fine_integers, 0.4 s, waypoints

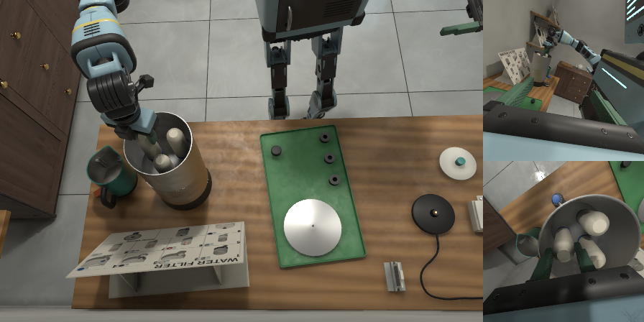R 435 -551 334, 0 -1 -100, 44 90 -1, 41. L 324 181 469, -7 -99 -9, -99 6 12, 110. Base. Camera 869 -331 1148, -37 1 -93, 18 98 -6
43513,-55095,33389,-7156,-30576,89,4137,32421,18118,46913,12844,-12166,10254,11000,0,0,0

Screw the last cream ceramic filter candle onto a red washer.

43537,-55096,32548,-7192,-30618,175,3139,32388,18107,46929,12880,-12134,10228,11000,33,-51,3
